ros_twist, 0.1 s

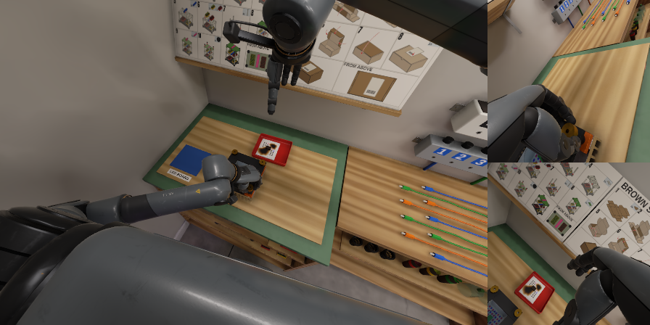R 502 48 454, 0 0 -100, 100 0 0, 96, tips 17 -13 122, 29 106 123, 6 107 125, -18 107 121. L 408 79 102, 0 0 -100, -71 70 0, 18, tips 18 -31 122, 25 -65 124, 6 -66 124, -14 -43 56. Base. Head 16 56. Camera 118 19 713, 54 15 -83, 28 -96 0

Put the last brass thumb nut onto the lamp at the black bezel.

right_twist: {linear: {x: 0.000, y: 0.000, z: 0.000}, angular: {x: 0.00, y: 0.00, z: 0.00}}
right_gripper: {position: 0.096}
right_thumb: {thumb_x: 0.000, thumb_y: 0.000, thumb_z: 0.000}
right_index: {index_x: 0.000, index_y: 0.000, index_z: 0.000}
right_middle: {middle_x: 0.000, middle_y: 0.000, middle_z: 0.000}
right_ring: {ring_x: 0.000, ring_y: 0.000, ring_z: 0.000}
left_twist: {linear: {x: -0.001, y: 0.009, z: 0.001}, angular: {x: 0.01, y: -0.01, z: -1.94}}
left_gripper: {position: 0.003}
left_thumb: {thumb_x: 0.000, thumb_y: 0.000, thumb_z: 0.000}
left_index: {index_x: 0.000, index_y: 0.000, index_z: 0.000}
left_middle: {middle_x: 0.000, middle_y: 0.000, middle_z: 0.000}
left_ring: {ring_x: 0.000, ring_y: 0.000, ring_z: 0.000}
cmd_vel: {linear: {x: 0.000, y: 0.000}, angular: {z: 0.00}}
head: {pan: 0.00, tilt: 0.00}
